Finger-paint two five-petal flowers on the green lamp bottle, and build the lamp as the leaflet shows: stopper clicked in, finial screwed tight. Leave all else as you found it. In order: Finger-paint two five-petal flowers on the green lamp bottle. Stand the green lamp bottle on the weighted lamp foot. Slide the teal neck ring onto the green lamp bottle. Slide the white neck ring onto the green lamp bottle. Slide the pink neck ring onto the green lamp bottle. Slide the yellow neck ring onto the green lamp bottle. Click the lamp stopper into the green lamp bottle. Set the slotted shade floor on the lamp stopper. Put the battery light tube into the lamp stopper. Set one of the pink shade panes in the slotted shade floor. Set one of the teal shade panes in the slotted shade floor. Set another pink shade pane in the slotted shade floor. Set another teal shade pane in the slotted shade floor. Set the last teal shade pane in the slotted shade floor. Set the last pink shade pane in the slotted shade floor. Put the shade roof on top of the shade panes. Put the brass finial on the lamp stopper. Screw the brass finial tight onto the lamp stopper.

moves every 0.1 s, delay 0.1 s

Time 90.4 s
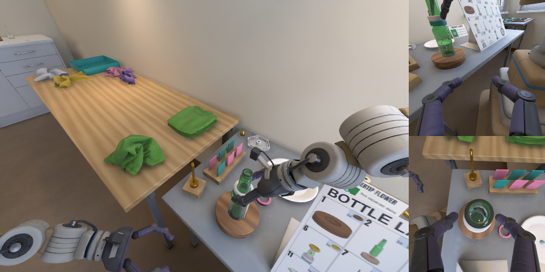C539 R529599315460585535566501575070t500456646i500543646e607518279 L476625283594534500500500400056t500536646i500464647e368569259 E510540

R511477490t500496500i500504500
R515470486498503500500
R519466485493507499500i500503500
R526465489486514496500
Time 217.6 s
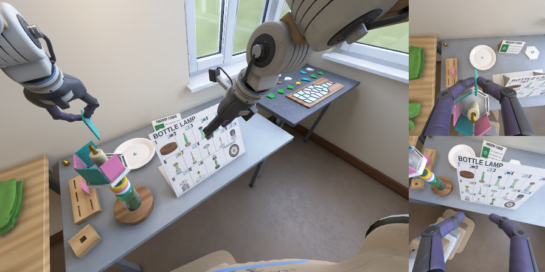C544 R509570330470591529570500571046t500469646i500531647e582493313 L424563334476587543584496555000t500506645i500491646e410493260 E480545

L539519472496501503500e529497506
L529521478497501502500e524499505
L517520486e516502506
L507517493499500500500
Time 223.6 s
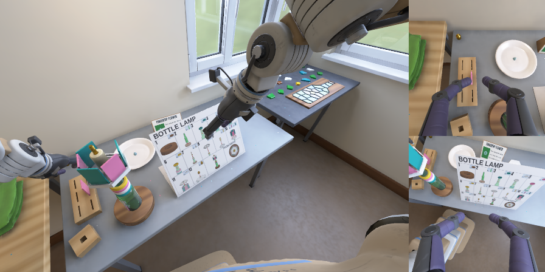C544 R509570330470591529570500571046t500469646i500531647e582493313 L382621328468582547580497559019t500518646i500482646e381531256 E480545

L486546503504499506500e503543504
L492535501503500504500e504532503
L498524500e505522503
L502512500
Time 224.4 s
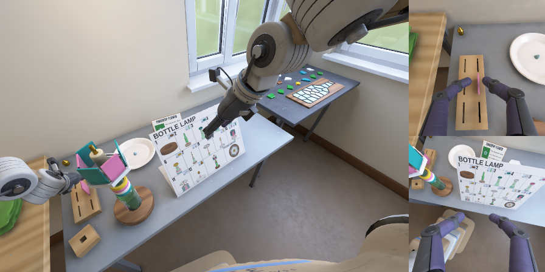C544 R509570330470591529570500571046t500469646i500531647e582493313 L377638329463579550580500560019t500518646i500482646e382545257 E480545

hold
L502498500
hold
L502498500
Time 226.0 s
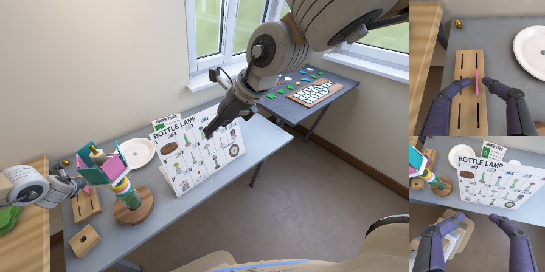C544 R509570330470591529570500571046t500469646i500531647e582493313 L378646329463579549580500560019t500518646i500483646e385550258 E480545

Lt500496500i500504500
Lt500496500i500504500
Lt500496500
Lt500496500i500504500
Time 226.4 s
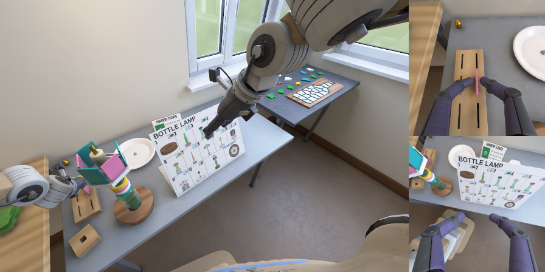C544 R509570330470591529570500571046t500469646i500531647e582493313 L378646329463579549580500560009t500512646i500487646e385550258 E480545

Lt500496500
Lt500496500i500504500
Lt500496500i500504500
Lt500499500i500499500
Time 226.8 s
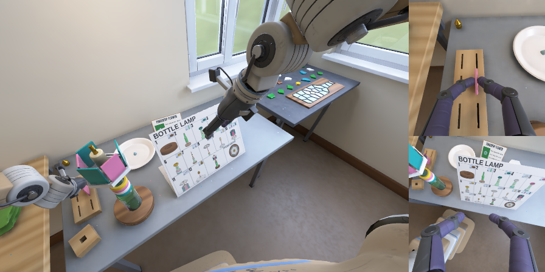C544 R509570330470591529570500571046t500469646i500531647e582493313 L378646329463579549580500560002t500508646i500490646e385550258 E480545

Lt500497498i500505497
Lt500493496i500511494
Lt500490495i500516493
Lt500491496i500514494
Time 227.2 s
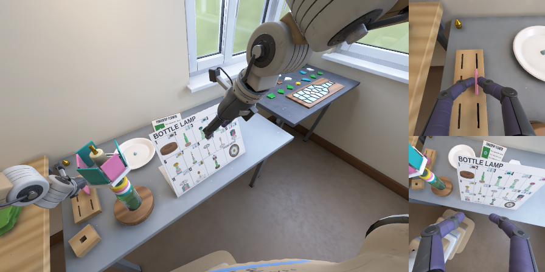C544 R509570330470591529570500571046t500469646i500531647e582493313 L378646329463579549580500560000t500507645i500491645e385550258 E480545

hold
hold
L500488499
L501477497
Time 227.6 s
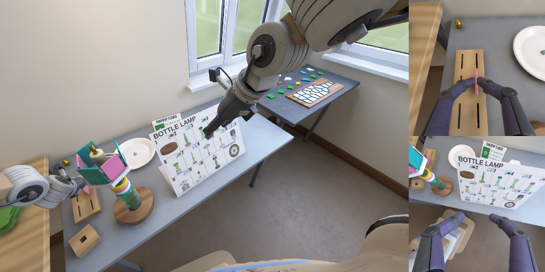C544 R509570330470591529570500571046t500469646i500531647e583493313 L378644329463579549580500560000t500507645i500491645e384549258 E480545

L504468489
L508467478
L511468470
L512471468
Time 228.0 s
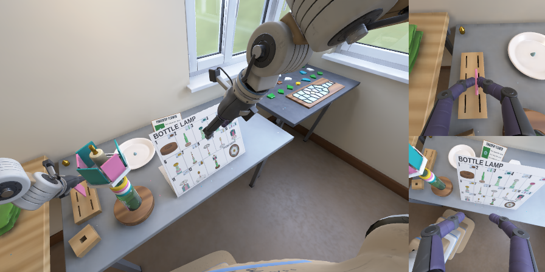C544 R509570330470591529570500571046t500469646i500531647e583493313 L381631321463579550580499560000t500507645i500491645e378540253 E480545

L509478473
L506485481
L504492490
hold
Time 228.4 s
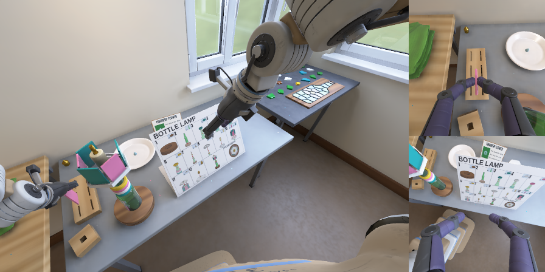C544 R509570330470591529570500571046t500469646i500531647e582493313 L384625313463579550580499560000t500507645i500491645e375537249 E480545

hold
hold
L504491489
L508483479
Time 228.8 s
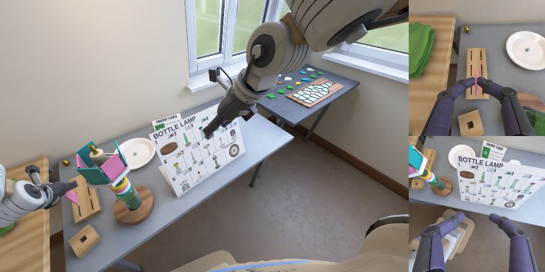C544 R509570330470591529570500571046t500469646i500531647e583493313 L385624311463579549580500560000t500507645i500491645e375536248 E480545

L511477470
L512474467
L510477472e503482503
L507484480e506481505
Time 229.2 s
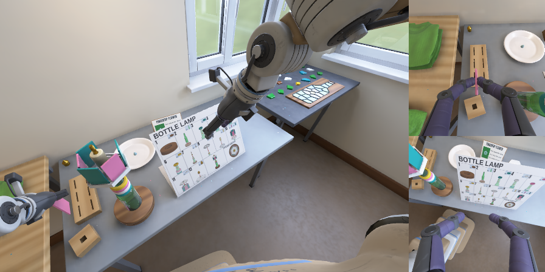C544 R509570330470591529570500571046t500469646i500531647e582493313 L389615300464579550580499560000t500507645i500491645e374531246 E480545

L504491488e506487506
hold
hold
hold
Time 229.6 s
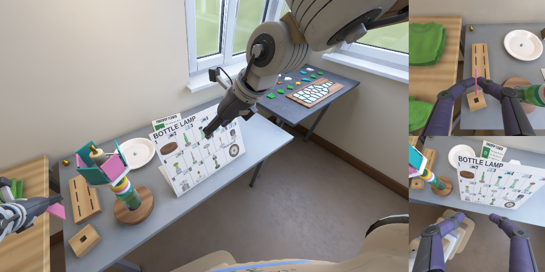C544 R509569330470591529570500571046t500469646i500531647e582493313 L390612296463579549580500560000t500507645i500491645e375526248 E480545

hold
hold
L500499499500499500500
L498500499499496500500
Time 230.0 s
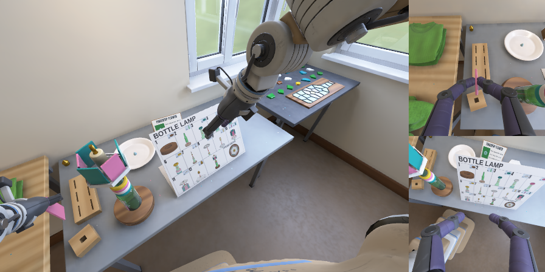C544 R509569330470591529570500571046t500469646i500531647e582493313 L390612296463579549580500560000t500507645i500491645e376526248 E480545

L495502500498492499500
L491503500497487499500
L488504500496482498500
L487505500495479497500
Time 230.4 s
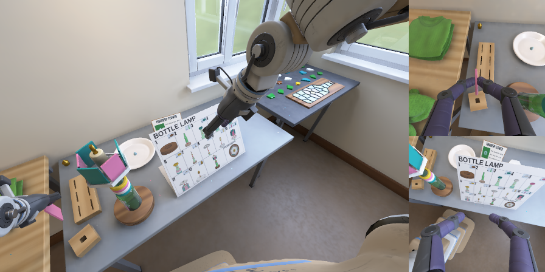C544 R509569330470591529570500571046t500469646i500531647e582493313 L386614296456582538567501574000t500507645i500491645e379526252 E480545

L486505500495477497500e512498514
L486505500495474496500e513497514
L486504500495473495500e511501512
L487504500495471494500e510503511
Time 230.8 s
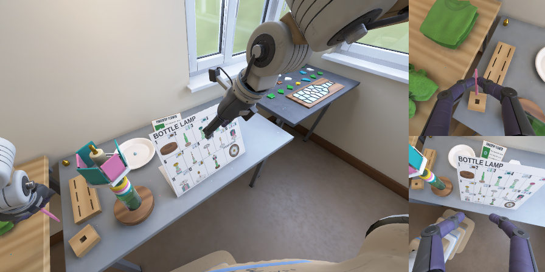C544 R509569330470591529570500571046t500469646i500531647e582493313 L380617296452586517540504592000t500507645i500491645e382525256 E480545

L488504500496470493500e510504511
L489503499497469492500e510506511
L489502500498468492500e511505511
L490501501498467491500e511507511
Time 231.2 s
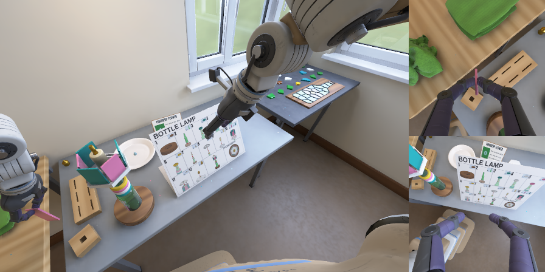C544 R509570330470591529570500571046t500469646i500531647e582493313 L375620296460591491496508600000t500507645i500491645e386527260 E480545

L492500502500468491500e511509511
L493499502501467492500e513510512
L494498502502468492500e514510511
L495498503503468492500e514514511
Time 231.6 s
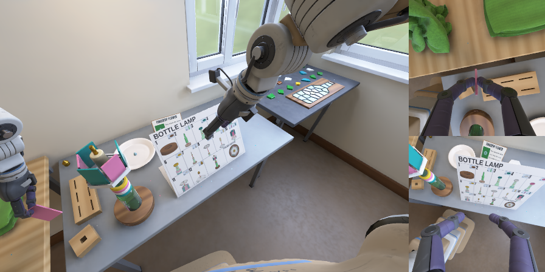C544 R509570330470591529570500571046t500469646i500531647e582493313 L372620296484596476445512583000t500507645i500491645e392531265 E480545

L495496504504468493500e514516512
L495495506506466493500e512516508
L495491509508461492500e504510503
L496490510509459492500e491501494
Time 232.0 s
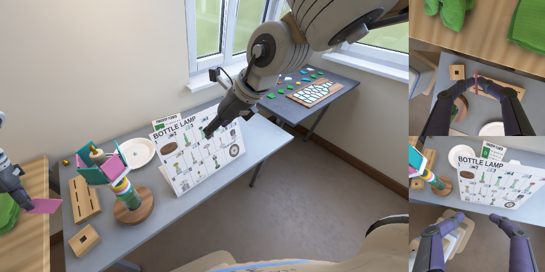C544 R509569330470591529570500571046t500469646i500531647e583493313 L370618300507598482412515545000t500507645i500491645e395536268 E480545

L496489509509461494500e479492485
L496488509509466496500e474488479
L497488508508473498500e476489478
L498488507507477499500e480492479
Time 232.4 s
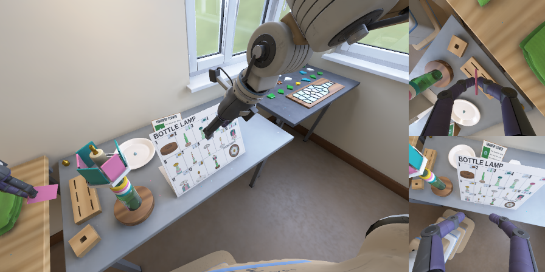C544 R510569330470591529570500571046t500469646i500531647e583493313 L368614306518598500402518499000t500507645i500491645e385531260 E480545

L498489507506481499500e484493483
L499491505505485499500e489496486
L500492503504488500500e493497491
Re499500501 L500493503503492500500e496498495
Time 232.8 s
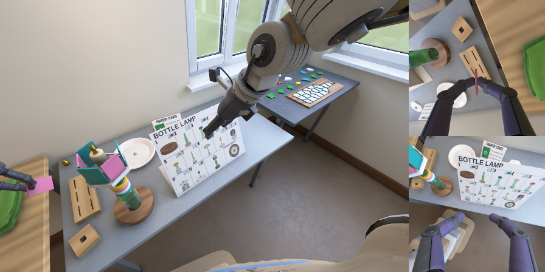C544 R509570330470591529570500571046t500469646i500531647e582494313 L367612309517598512405520477000t500507645i500491645e379529253 E480545

L501496501502496500500
hold
L501496499
hold
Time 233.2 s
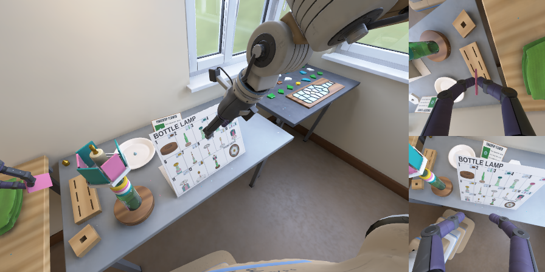C544 R509569330470591529570500571046t500469646i500531647e583493313 L366610310517598514406520474000t500507645i500491645e378528251 E480545

hold
hold
hold
L502499498
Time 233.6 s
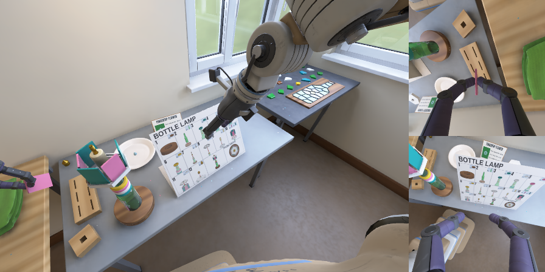C544 R509570330470591529570500571046t500469646i500531647e583493313 L366610310517598514406520474000t500507645i500491645e378528251 E480545

hold
hold
L503496499500499499500
L505487502500498499500
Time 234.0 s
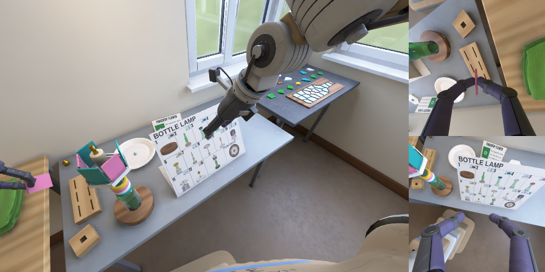C544 R509570330470591529570500571046t500469646i500531647e583493313 L367610310517597514406521474000t500507645i500491645e378528251 E480545

L507475505501496498500
L510460509502492497500
L513450512503489495500
L515442515504486492500e510473502
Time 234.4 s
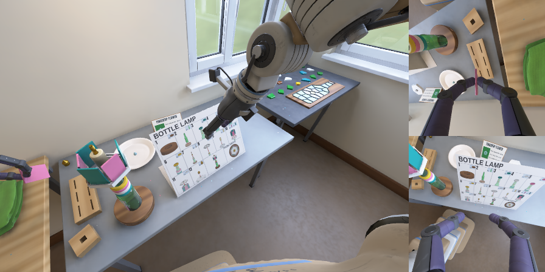C544 R509570330470591529570500571046t500469646i500531647e583493313 L370595314520596519410526464000t500507645i500491645e379521251 E480545

L516441515504484490500e513471503
L521443515502482488500e517473506
L528446516500481486500e519476508
L540455517497480484500e520481510
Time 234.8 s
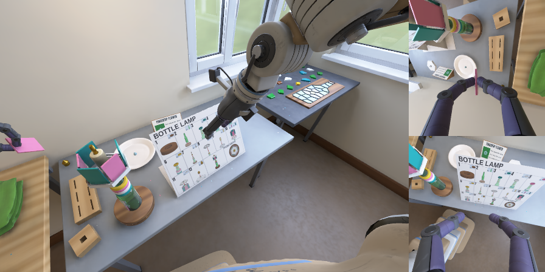C544 R509570330470591529570500571046t500469646i500531647e583493313 L379570322530591529429541444000t500507645i500491645e385508252 E480545

L550468515493479482500e518489512
L557485512488479481500e516497514
L559498509483479481500e516503517
L557508506480480483500e518508520
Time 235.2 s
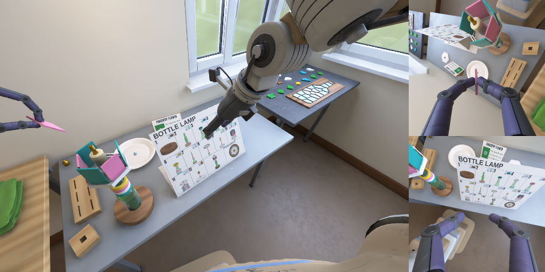C544 R509570330470591529570500571046t500469646i500531647e582493313 L402562329544586526462544418000t500507645i500491645e392506257 E480545

L555512505478481484500e520512523
L554515503477481485500e522515524
L552516502476481487500e524517524
L536513498480484490500e518515517
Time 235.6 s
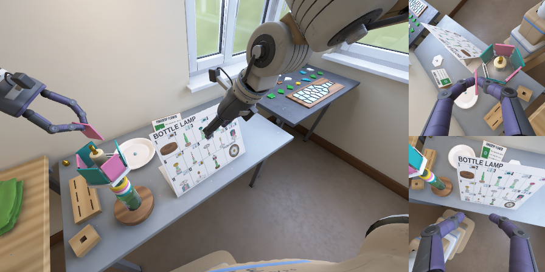C544 R509570330470591529570500571046t500469646i500531647e582493313 L425568331557581511495517402000t500507645i500491645e400511266 E480545

L518511493485488493500e506512508
L504512492492494496500e498510503
L498514493
L498509496
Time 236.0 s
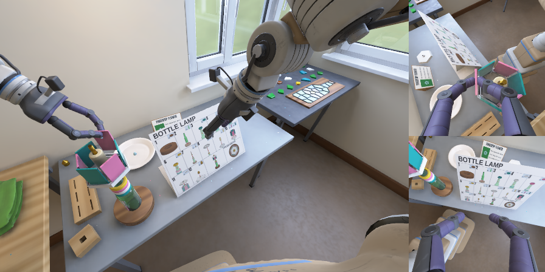C544 R509570330470591529570500571046t500469646i500531647e582493313 L429574329561579506507502400000t500507645i500491645e400515268 E480545

hold
L501500498
hold
hold
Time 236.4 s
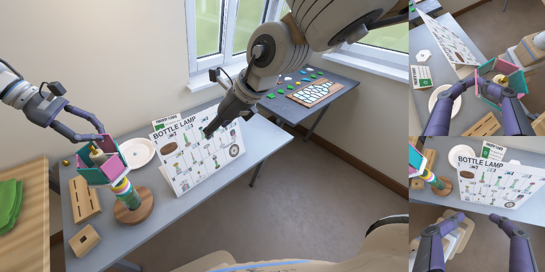C544 R509570330470591529570500571046t500469646i500531647e582493313 L429575329561579506507503400000t500507645i500491645e400516267 E480545

hold
L500499497
L500499496
hold
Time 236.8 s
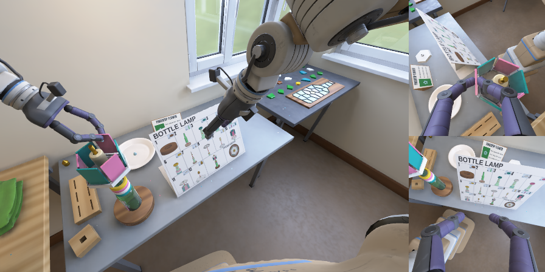C544 R509570330470591529570500571046t500469646i500531647e582493313 L429575329561579506507503400000t500507645i500491645e400516267 E480545

hold
hold
L498501497500499495500
L496504496499499491500
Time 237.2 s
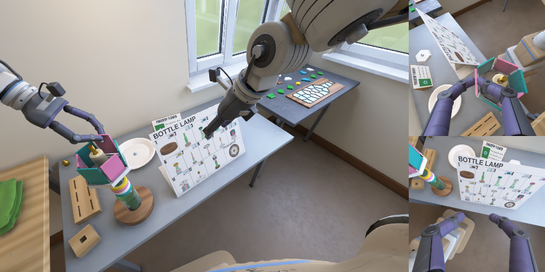C544 R509570330470591529570500571046t500469646i500531647e582493313 L428575328563577506507502400000t500507645i500491645e398517267 E480545

L497506496499499493500
L500506497
L500504497
hold
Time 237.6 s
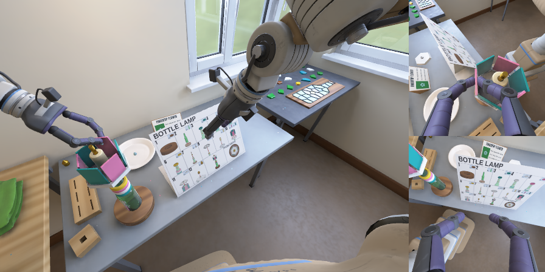C544 R509570330470591529570500571046t500469646i500531647e583493313 L428578328568573506508501400000t500507645i500491645e397520267 E480545

L499499498
hold
L503500498500500503500
L505501498500500506500
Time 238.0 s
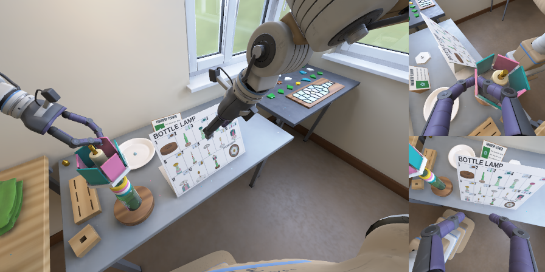C544 R509570330470591529570500571046t500469646i500531647e582493313 L427578328568573506508501400000t500507645i500491645e397520267 E480545

L506502498500500507500
L505502497500500505500
L503501497
L501500497500500501500
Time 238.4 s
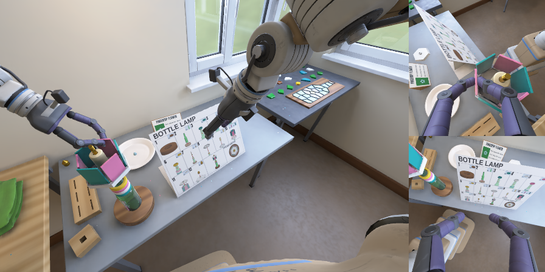C544 R509570330470591529570500571046t500469646i500531647e582493313 L428580328562579506508501400000t500507645i500491645e398519267 E480545

hold
L501499498
hold
hold
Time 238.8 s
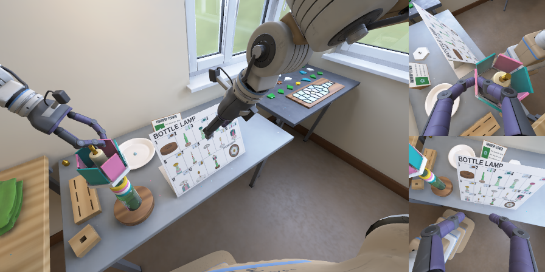C544 R509570330470591529570500571046t500469646i500531647e582493313 L428580328561579506508501400000t500507645i500491645e398519267 E480545

hold
hold
Lt500495498i500506498
Lt500501500i500501500
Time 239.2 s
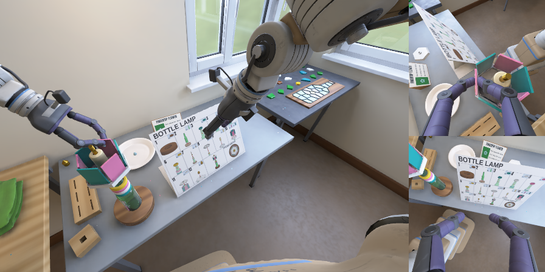C544 R509570330470591529570500571046t500469646i500531647e582493313 L428580328561579506508501400000t500507645i500491645e398519267 E480545

Lt500502500i500498500
Lt500504500i500496500
hold
hold
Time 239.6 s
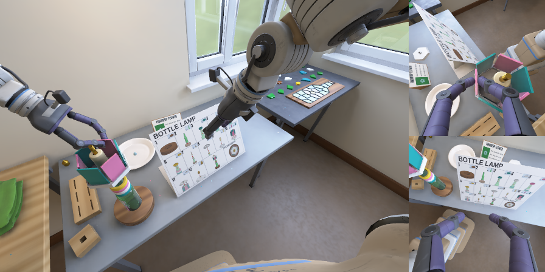C544 R509570330470591529570500571046t500469646i500531647e582493313 L428580328561579506508501400006t500511645i500488646e398519267 E480545

Lt500503500
Lt500503500
Li500499501
Lt500502501
